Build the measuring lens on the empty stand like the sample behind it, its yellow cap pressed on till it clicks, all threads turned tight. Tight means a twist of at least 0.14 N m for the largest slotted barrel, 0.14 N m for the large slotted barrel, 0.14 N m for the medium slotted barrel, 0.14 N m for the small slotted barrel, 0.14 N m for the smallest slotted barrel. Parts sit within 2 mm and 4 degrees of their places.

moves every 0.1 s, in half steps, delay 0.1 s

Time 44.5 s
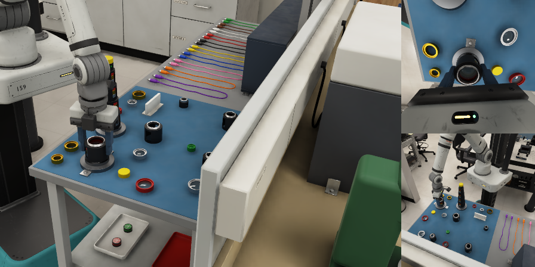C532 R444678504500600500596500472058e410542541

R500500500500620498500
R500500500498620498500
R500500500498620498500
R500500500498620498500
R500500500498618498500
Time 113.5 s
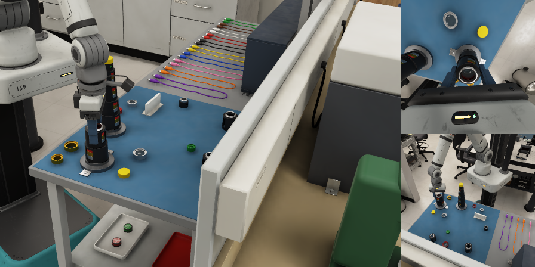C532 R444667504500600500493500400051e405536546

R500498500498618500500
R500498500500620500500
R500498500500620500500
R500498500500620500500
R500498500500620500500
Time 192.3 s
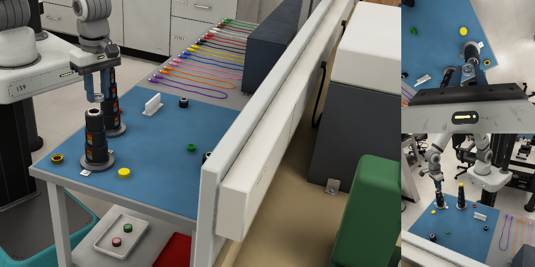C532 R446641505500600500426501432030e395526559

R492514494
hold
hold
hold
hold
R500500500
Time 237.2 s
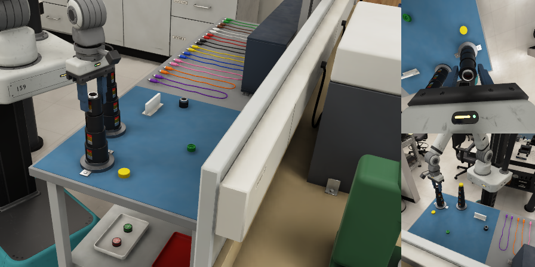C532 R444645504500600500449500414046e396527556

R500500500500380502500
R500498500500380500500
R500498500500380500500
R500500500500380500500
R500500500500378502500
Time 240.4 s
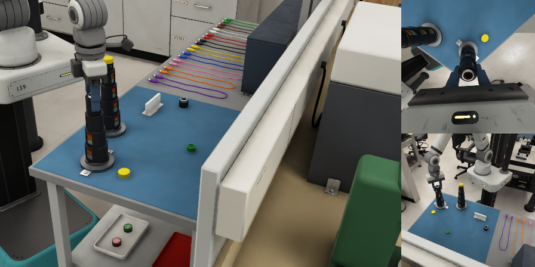C532 R444645504499600500534501406037e396527556

R502500498498620498500
R500500498498618498500
R500500498498618500500
R500500498498620500500
R500500498498620500500
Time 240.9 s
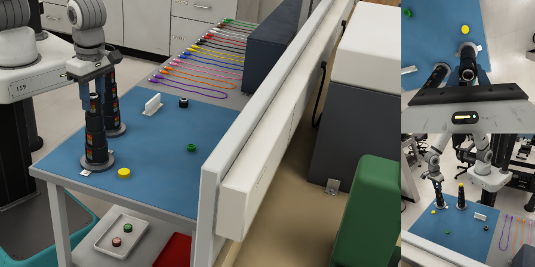C532 R444645504500600501437500422037e396527556

R500500498498620500500
R500500498498620500500
R500500498498620500500
R500500498500618498500
R500500498500618498500
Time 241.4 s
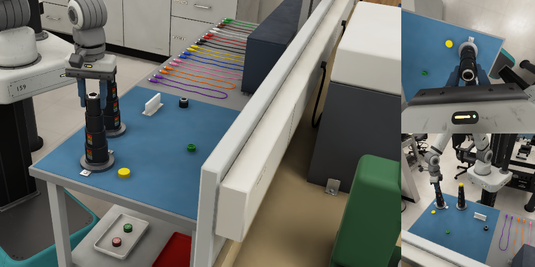C532 R444645504500600500401500515037e396527556

R500500498498620500500
R500500498498620500500
R500500498498620498500
R500500498498620498500
R500500498498620498500
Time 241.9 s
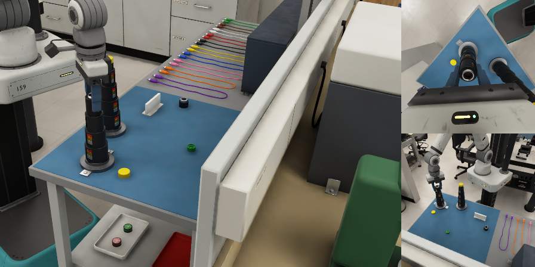C532 R444645504500600500462499593037e396527556

R500500498498620498500
R500500500498612498500
R500500500498580500500
R500500500498542500510
R500500498498514500509
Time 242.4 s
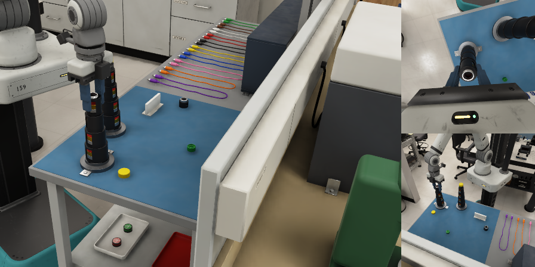C532 R444645504500600500552500585037e396527556

hold
hold
R500500502500500500500
R500498502
hold
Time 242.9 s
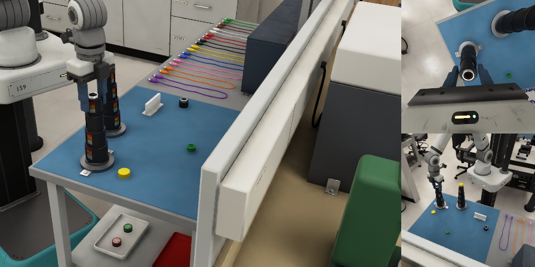C532 R444645504500600500558500582046e396527556

hold
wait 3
R500500500500454500500
R500500500500406500500
R500500500500380500500
R498500500500380502500
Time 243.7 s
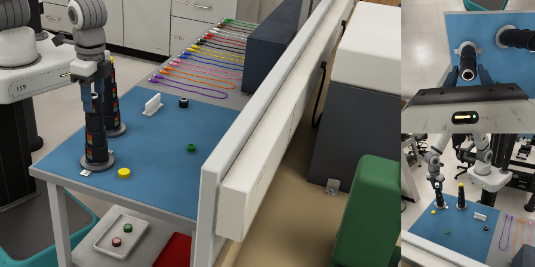C532 R444645504500600500521500598046e396527556

R498500500500380502500
R500500500500380500500
R500500500500380500500
R500498500500380500500
R500498500500378502500
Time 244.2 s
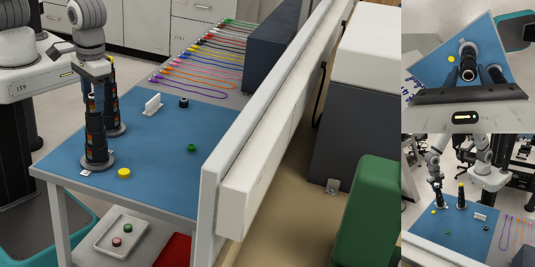C532 R444645504500600500426500568046e396527556

R500500500500378502500
R500500500500380502500
R500500500500380500500
R500500500500380500500
R500500500500380502500
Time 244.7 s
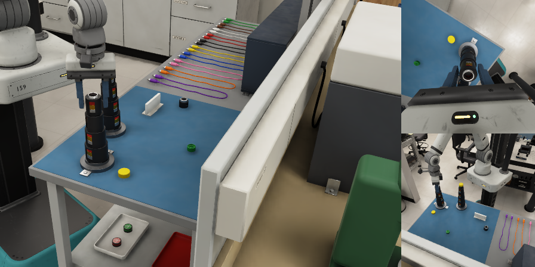C532 R444645504500600500405500470046e396527556

R500500500500380502500
R500500500500378502500
R498500500500378500500
R500500500500380500500
R500498500500380502500
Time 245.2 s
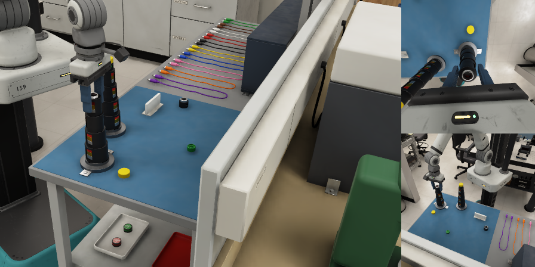C532 R444645504500600500478500402046e396527556

R500498500500380502500
R500500500500378502500
R500500500500380500500
R500500500500380500500
R500498500500380500500
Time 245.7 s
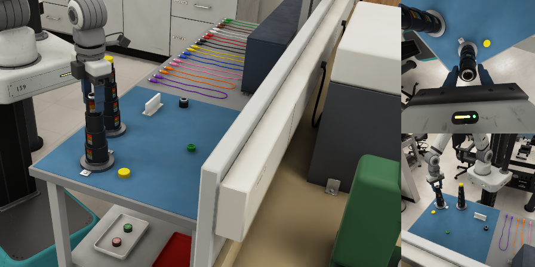C532 R444645504500600500573500432046e396527556

R500500500500378502500
R500500500500378502500
R500500502500380500500
R500498500500388500500
R498498500500426500500
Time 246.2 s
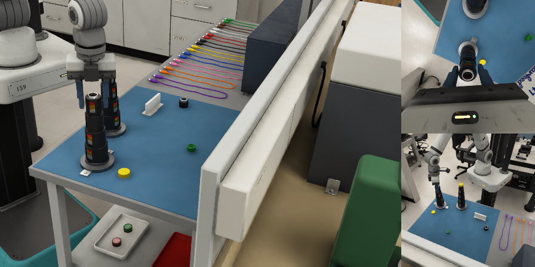C532 R444645504500600500596500529046e396527556

R500500500500468500500
hold
R500500500500500500480
hold
hold
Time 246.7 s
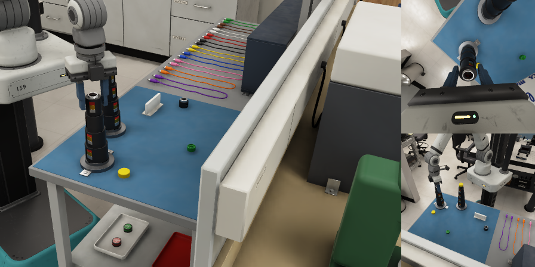C532 R444645504500600500586500550040e396527556

hold
hold
hold
R500500500500544500500
R500500500500586500500
R500500500500610498500
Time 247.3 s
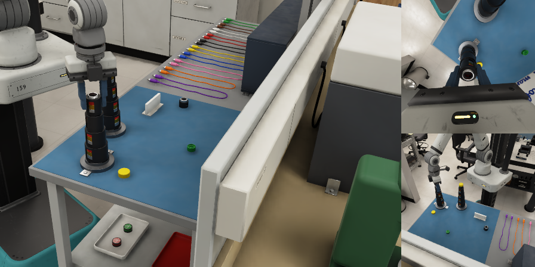C532 R444645504500600500591500542037e396527556

R500500500500612498500
R500500500500612498500
R500500500500612498500
R500500500500612498500
R500500500500612498500
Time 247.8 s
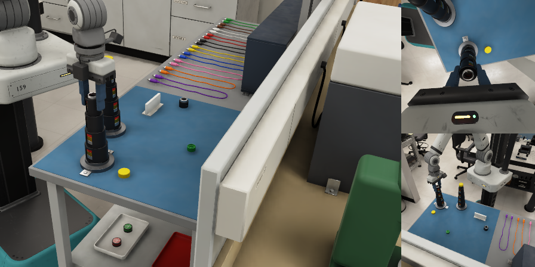C532 R444645504500600500581500442037e396527556

R500500500498612498500
R500500500498612500500
R502500500498612500500
R500500500498612498500
R500500500498612498500
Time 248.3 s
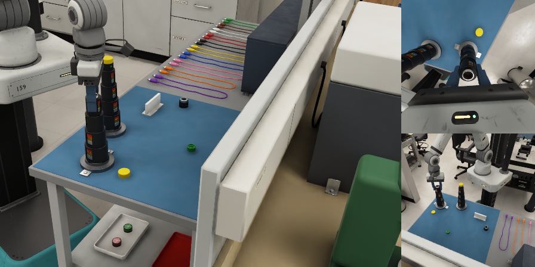C532 R444645504499600500498500400037e396527556

R500500498498612498500
R500500498500612500500
R500500498500612500500
R500500500498612500500
R500500500498612500500
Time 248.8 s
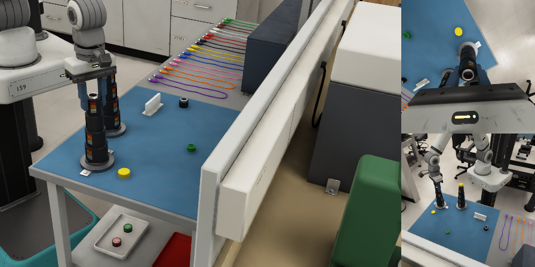C532 R444645504500600501416500445037e396527556

R500500498500612500500
R500500498500610500500
R500500500500598500500
R500500500498584500500
R500500498500564500500
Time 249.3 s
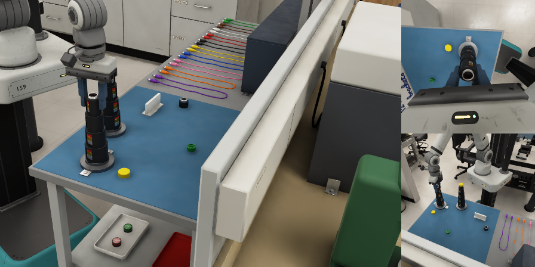C532 R444645504500600500405500532037e396527556

R500500498500548500500
R500500498500534498500
R500500500498522498500
R500500500498512500500
hold
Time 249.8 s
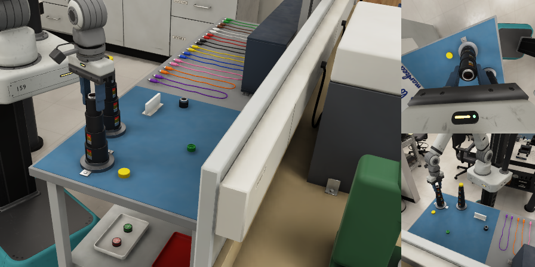C532 R444645504500600500420500560037e396527556

hold
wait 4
R500500498500500500510
hold
hold
hold
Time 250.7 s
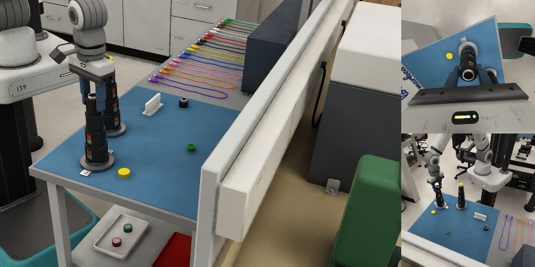C532 R444645504500600500421500561046e396527556

hold
hold
R500490500
R500472500
R502454502
R504444504
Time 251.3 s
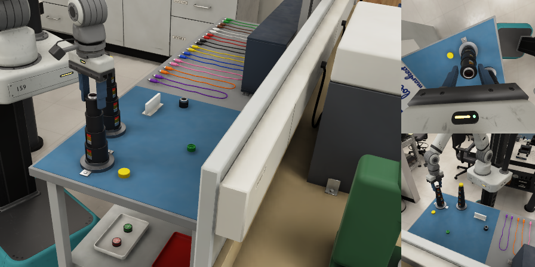C532 R444642504500600500421500562047e395526557

R520452508
R544472514
R572500519500502500490
R594526525
R598544529500496500500
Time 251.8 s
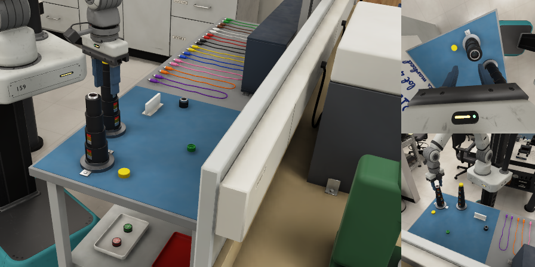C532 R452634507500600500421500562047e396525561

R594552527500490498500
R580550523500482498500
R564544520500470498500
R552538516500462500500
R544534514500460500500
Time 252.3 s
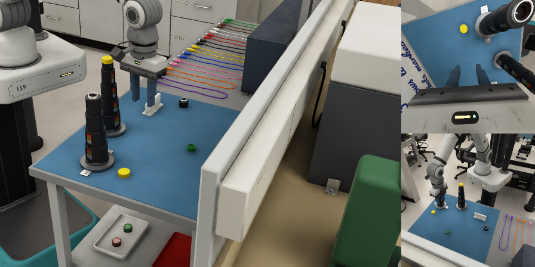C532 R475647514500600500413500549037e412534558

R540532512500460500500
R538532512500458500500
R536532512500458500500
R534532510500458498500
R534530510500460498500
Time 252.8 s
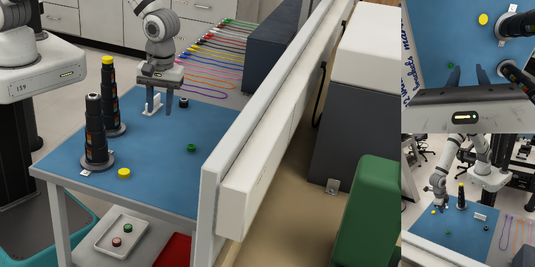C532 R484655518499600500401499515037e421540556

R532530510500460500500
R534530510500460500500
R532532510500460500500
R532532510500460500500
R532534510500460500500
